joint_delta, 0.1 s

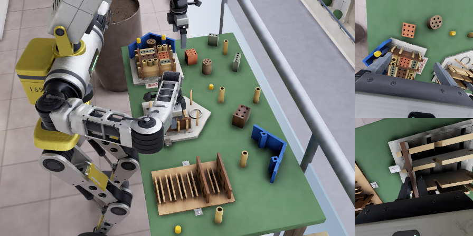R joints 94 20 -102 108 -89 78 -110, 368 -26 57, -1 0 -100, -29 96 0, 17. L joints -18 117 19 117 -67 77 -126, 360 343 172, 0 0 -100, 35 -94 1, 110. Torso joints 392. Base. Camera 487 -951 1112, -7 67 -74, 100 9 -2

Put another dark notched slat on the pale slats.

R531515528506539529509500 B500500500
